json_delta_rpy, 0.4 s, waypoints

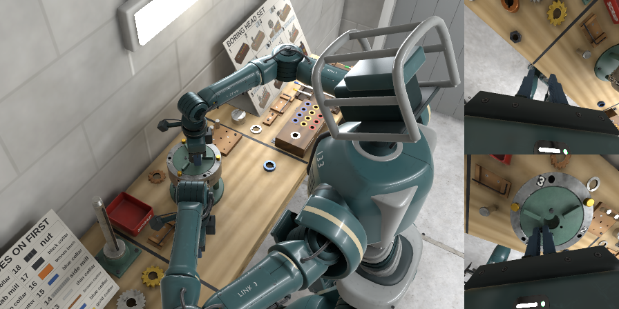R 485 23 166, 1 -1 -100, 64 -77 1, 7. L 313 270 199, 0 0 -100, 52 -85 0, 30. Base. Camera -70 725 1219, 35 -55 -76, -85 -53 0

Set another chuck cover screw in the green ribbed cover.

{"right": {"position": {"x": 0.6, "y": 0.8, "z": -3.6}, "rotation": {"roll": 0.0, "pitch": -0.1, "yaw": -0.7}, "grip": 0.00}, "base": {"forward": -0.2, "left": -0.1, "turn_left": 0.0}}
